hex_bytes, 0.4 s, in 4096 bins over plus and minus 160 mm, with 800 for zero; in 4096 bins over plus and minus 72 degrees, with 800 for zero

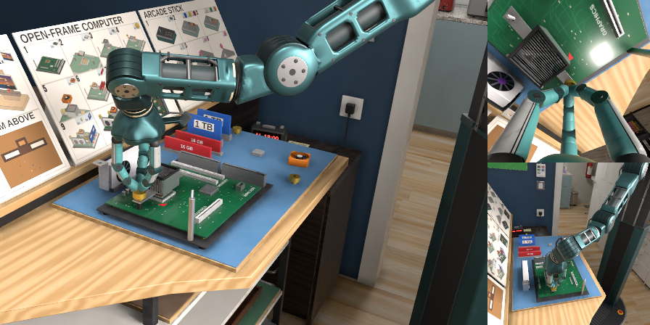R -165 473 920, 0 100 0, -7 0 -100, 0, tips 0 -8 153, 7 4 153, -7 4 153. Base. Camera 563, 3 41 91, 100 -7 0

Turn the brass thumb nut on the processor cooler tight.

8008028057FD80837CFFF800800800800800800800800800800800800
